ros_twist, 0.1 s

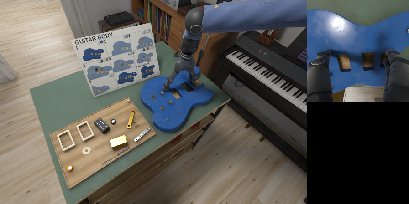R 791 -341 65, 0 0 -100, 0 -100 0, 152, tips 0 -90 178, 15 91 178, -15 91 178. Base. Camera 328 86 699, 51 -30 -81, -44 -90 5

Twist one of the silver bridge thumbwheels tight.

twist: {linear: {x: -0.121, y: 0.041, z: 0.008}, angular: {x: 0.00, y: 0.00, z: 0.00}}
gripper: {position: 0.152}
thumb: {thumb_x: 0.000, thumb_y: 0.000, thumb_z: 0.000}
index: {index_x: 0.000, index_y: 0.000, index_z: 0.000}
middle: {middle_x: 0.000, middle_y: 0.000, middle_z: 0.000}
cmd_vel: {linear: {x: 0.000, y: 0.000}, angular: {z: 0.00}}
